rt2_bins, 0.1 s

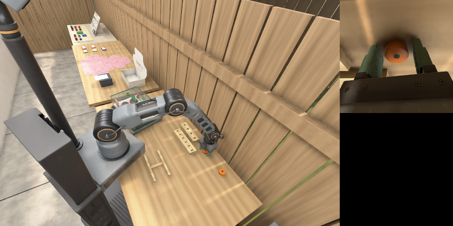R 465 -357 815, 0 0 -100, -30 -95 0, 54. Base. Camera -200 -493 1691, 62 40 -67, 59 -80 6

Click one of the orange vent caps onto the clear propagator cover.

0 128 128 128 128 128 128 217 128 128 128
